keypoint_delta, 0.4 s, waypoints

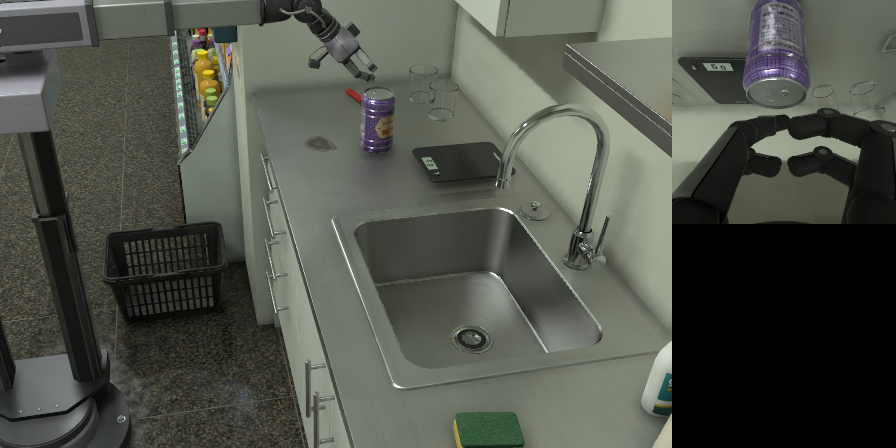R 93 711 1718, 64 75 17, -26 0 97, 0, tips 1 -1 147, 18 11 108, -18 11 109, -18 -11 109. Camera 908, 1 56 83, 100 -1 0

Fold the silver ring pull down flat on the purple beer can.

R429481477534464507534464507t500501500i500501501m500500500r500500500
